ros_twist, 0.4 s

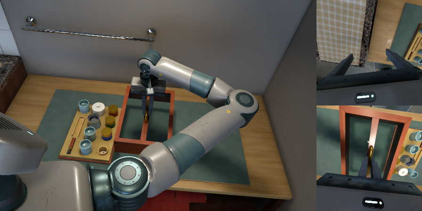R 482 -401 182, 0 -1 -100, 35 94 -1, 11. L 648 273 280, 0 0 -100, 0 -100 0, 128. Base. Camera -227 -185 1015, 64 -24 -73, -27 -96 8

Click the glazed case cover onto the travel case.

right_twist: {linear: {x: 0.081, y: 0.253, z: 0.020}, angular: {x: 0.01, y: 0.00, z: -0.02}}
right_gripper: {position: 0.000}
left_twist: {linear: {x: 0.000, y: 0.001, z: 0.000}, angular: {x: 0.00, y: 0.00, z: 0.00}}
left_gripper: {position: 0.128}
cmd_vel: {linear: {x: 0.000, y: 0.000}, angular: {z: 0.000}}
